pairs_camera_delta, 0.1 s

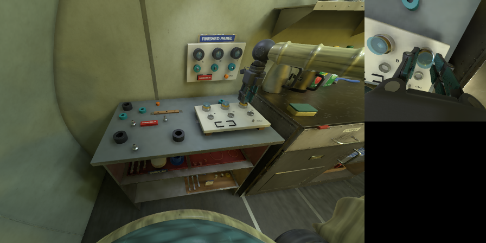R 354 -131 678, 0 77 64, 99 -9 11, 37. Base. Head -8 40. Camera 437, 0 -76 -64

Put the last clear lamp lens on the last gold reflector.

position x=+1 y=+5 z=+4 rotation rx=+0.0 ry=+0.1 rz=-0.1 grip=-3 | base forward=+0 left=+0 turn_left=+0.0
